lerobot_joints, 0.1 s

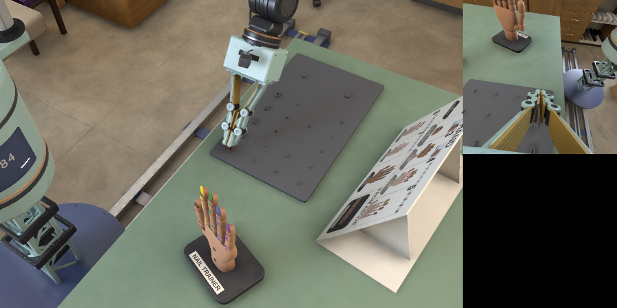R joints -50 57 108 150 -47 -12, 502 367 54, 0 -57 -82, -100 1 0, 1. Torso joints 235. Base. Camera 972 -275 968, -37 51 -78, 84 55 -5
{"j1.pos": -49.8, "j2.pos": 57.4, "j3.pos": 108.1, "j4.pos": 149.8, "j5.pos": -46.8, "j6.pos": -12.4, "grip.pos": 0, "t1.pos": 234.6, "forward.pos": 0.0, "left.pos": 0.0, "turn_left.pos": 0.0}

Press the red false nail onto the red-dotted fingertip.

{"j1.pos": -49.8, "j2.pos": 56.9, "j3.pos": 108.3, "j4.pos": 149.9, "j5.pos": -47.0, "j6.pos": -12.6, "grip.pos": 0, "t1.pos": 234.7, "forward.pos": 0.0, "left.pos": 0.1, "turn_left.pos": 0.0}
